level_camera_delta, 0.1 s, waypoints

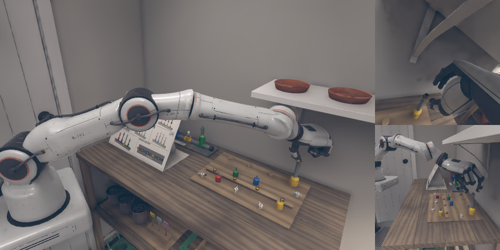R 463 471 777, 27 92 28, 91 -34 25, 42, tips 21 35 176, 34 98 178, 9 98 178, -14 57 94, -31 55 85. Base. Camera 639, 1 41 91, 100 -2 0

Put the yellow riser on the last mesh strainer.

R497518508500500500501t499498500m500500500r500500500l500500499 B500500500
